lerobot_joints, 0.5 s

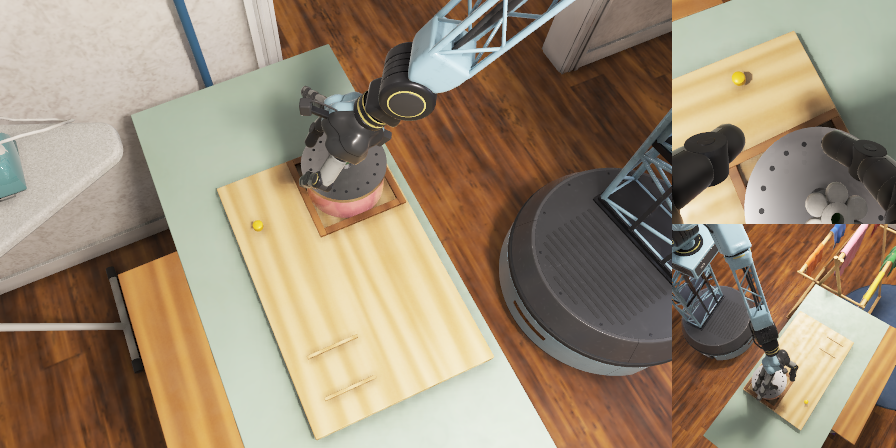R joints 16 42 -12 107 20 -2 83, 767 -371 190, 45 -35 -82, -59 -81 2, 59, tips 0 -42 176, 30 125 157, 0 40 178, -30 122 159. Torso joints 560. Camera 990 136 1076, -20 -38 -90, -85 52 -3
{"j1.pos": 15.9, "j2.pos": 42.1, "j3.pos": -12.1, "j4.pos": 106.6, "j5.pos": 19.8, "j6.pos": -1.9, "j7.pos": 83.3, "grip.pos": 38, "thumb_x.pos": 0.0, "thumb_y.pos": -42.1, "thumb_z.pos": 175.6, "index_x.pos": 30.3, "index_y.pos": 124.7, "index_z.pos": 157.1, "middle_x.pos": 0.0, "middle_y.pos": 39.8, "middle_z.pos": 177.6, "ring_x.pos": -30.3, "ring_y.pos": 122.2, "ring_z.pos": 159.3, "t1.pos": 559.8}

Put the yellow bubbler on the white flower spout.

{"j1.pos": 16.6, "j2.pos": 55.0, "j3.pos": -10.1, "j4.pos": 88.7, "j5.pos": 19.7, "j6.pos": 4.9, "j7.pos": 81.2, "grip.pos": 39, "thumb_x.pos": 0.0, "thumb_y.pos": -43.3, "thumb_z.pos": 175.7, "index_x.pos": 30.3, "index_y.pos": 124.1, "index_z.pos": 157.0, "middle_x.pos": 0.0, "middle_y.pos": 40.1, "middle_z.pos": 177.6, "ring_x.pos": -30.3, "ring_y.pos": 125.5, "ring_z.pos": 156.1, "t1.pos": 559.8}
